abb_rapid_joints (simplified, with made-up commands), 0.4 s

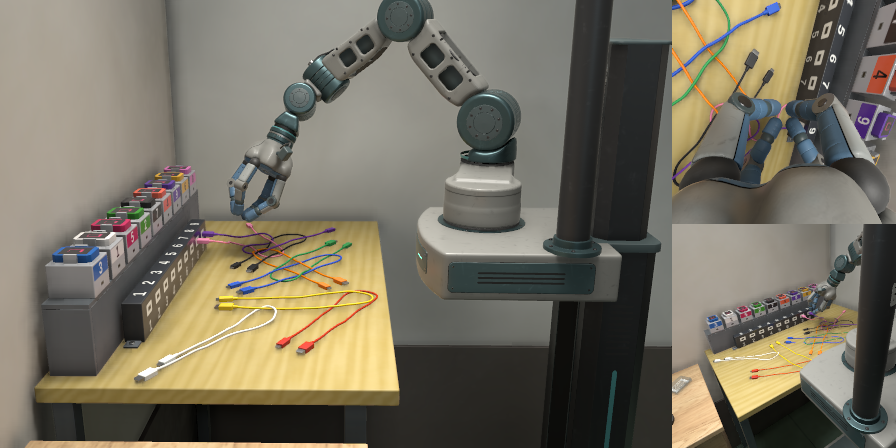R joints 101 -82 34 102 -31 21 23, 527 -164 106, 44 35 -83, 85 -47 25, 16, tips 0 -19 157, 16 0 156, 0 17 156, -17 0 156. Torso joints 587. Base. Camera 267 1257 479, 5 -96 -27, -100 -5 0
MoveAbsJ [101.4,-82.3,34.3,101.5,-30.7,21.3,23.1], v10, fine, tool0;
g_MoveTo 16.3;
Set_thumb [0.0,-18.7,157.0];
Set_index [16.5,0.0,156.2];
Set_middle [0.0,16.6,156.2];
Set_ring [-16.9,0.0,156.1];
Set_torso [587.0];
Set_base [0.0,0.0,0.0];

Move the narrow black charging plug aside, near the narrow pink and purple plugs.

MoveAbsJ [94.3,-74.9,40.1,93.8,-35.1,32.4,20.7], v80, fine, tool0;
g_MoveTo 24.2;
Set_thumb [0.0,-21.6,156.9];
Set_index [21.5,0.0,157.3];
Set_middle [0.0,21.6,157.3];
Set_ring [-21.2,0.0,157.2];
